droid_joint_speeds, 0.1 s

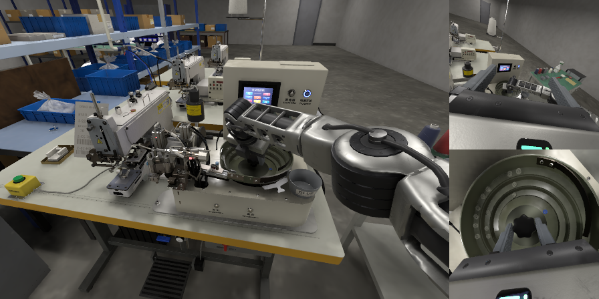R joints 89 -15 -109 28 -101 71 75, 646 3 887, 42 -21 -88, -44 -90 0, 44. L joints 74 53 7 134 -93 89 40, 330 208 1326, 81 -58 -7, -57 -81 10, 110. Torso joints 370. Camera 128 14 1262, 82 13 -56, 16 -99 0

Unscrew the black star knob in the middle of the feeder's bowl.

[-0.02, -0.05, 0.00, -0.09, 0.01, 0.02, 0.01, 0.96, -0.01, 0.00, 0.00, 0.00, 0.00, 0.00, 0.00, 0.00, 0.000]
